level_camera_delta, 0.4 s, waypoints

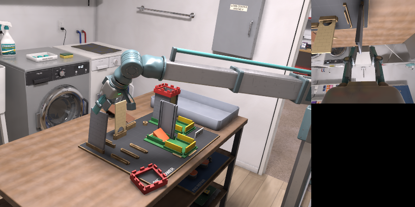R -158 421 982, -45 84 30, -58 -3 -81, 36. Base. Camera 609, 4 36 93, 100 -10 0

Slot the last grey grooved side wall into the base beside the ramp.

R485529511499500501500 B500500500
